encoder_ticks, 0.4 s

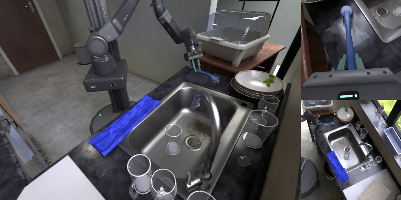R joints -98 57 85 -48 41 115, 128 596 738, 47 18 -87, 35 -93 0, 24. Torso joints 361. Camera 1000 263 1214, -79 2 -62, 8 99 -7
930,2696,3015,1507,2519,3356,24,361

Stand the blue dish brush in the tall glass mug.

927,2650,3009,1547,2558,3304,0,361
